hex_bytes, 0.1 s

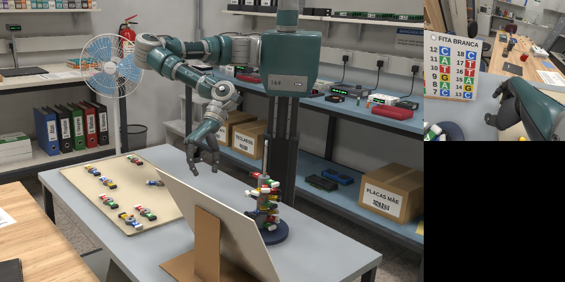R -11 448 1046, 18 91 -38, -90 0 -43, 24, tips 15 20 125, 16 74 126, 6 44 74, -10 40 66, -21 39 60. Base. Camera 1457, 1 33 94, 100 -2 0

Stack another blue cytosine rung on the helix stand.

73991081C8BD7EF685C0F800800800800800800800800800800800800800800800800800800
